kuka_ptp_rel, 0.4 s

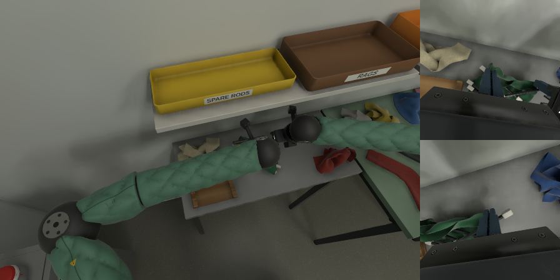R joints 90 44 -90 114 66 -82 72, 785 -135 52, 42 0 -91, 0 -100 0, 2. L joints 94 34 -93 118 53 -85 86, 774 22 101, 65 0 -76, 0 -100 0, 2. Torso joints 456. Base. Camera 417 211 748, 52 -9 -85, -21 -98 -3

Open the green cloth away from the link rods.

R: PTP_REL {A1 0.80, A2 2.81, A3 -0.58, A4 2.38, A5 -6.39, A6 2.30, A7 0.87}
R: GRIP(0.0)
L: PTP_REL {A1 0.23, A2 -0.09, A3 -0.85, A4 -1.37, A5 -0.08, A6 1.37, A7 -0.58}
L: GRIP(0.1)
SET_torso({t1 -2.8})
